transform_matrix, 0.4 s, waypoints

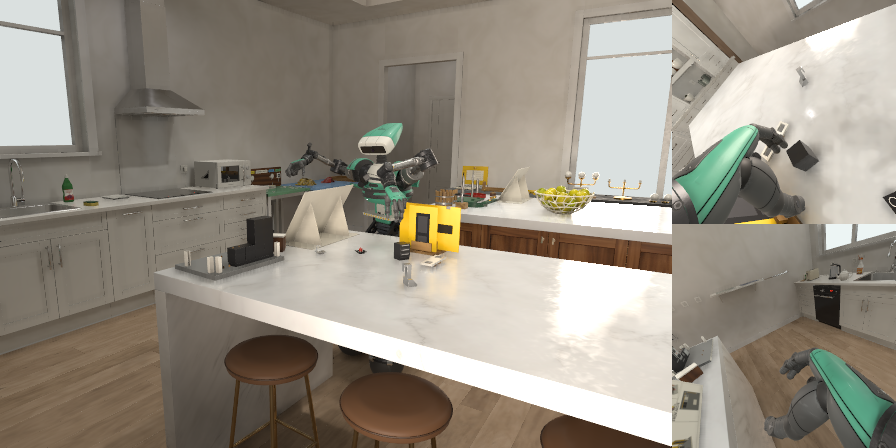R 460 -275 291, 33 69 -64, 90 -43 0, 64, tips 15 7 125, 23 86 126, 6 86 125, -10 40 66, -21 39 59. L 466 656 171, -1 -1 -100, -15 -99 1, 72, tips 15 -3 125, 24 -90 126, 6 -90 125, -10 -40 66, -21 -39 59. Base. Camera 1722 2210 519, -52 -83 -19, -85 53 0
right matrix: 0.274 0.905 0.326 0.460 0.583 -0.426 0.691 -0.275 0.765 0.001 -0.645 0.291; gripper: 0.064; thumb: 0.015 0.007 0.125; index: 0.023 0.086 0.126; middle: 0.006 0.086 0.125; ring: -0.010 0.040 0.066; little: -0.021 0.039 0.059
left matrix: 0.989 -0.151 -0.013 0.466 -0.151 -0.989 -0.008 0.656 -0.012 0.010 -1.000 0.171; gripper: 0.072; thumb: 0.015 -0.003 0.125; index: 0.024 -0.090 0.126; middle: 0.006 -0.090 0.125; ring: -0.010 -0.040 0.066; little: -0.021 -0.039 0.059
base: 0.000 0.000 0.000

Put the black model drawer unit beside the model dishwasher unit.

right matrix: 0.274 0.905 0.326 0.460 0.583 -0.426 0.692 -0.275 0.764 0.000 -0.645 0.291
left matrix: 0.996 -0.089 -0.011 0.466 -0.089 -0.996 -0.001 0.726 -0.011 0.002 -1.000 0.112; little: -0.021 -0.039 0.060
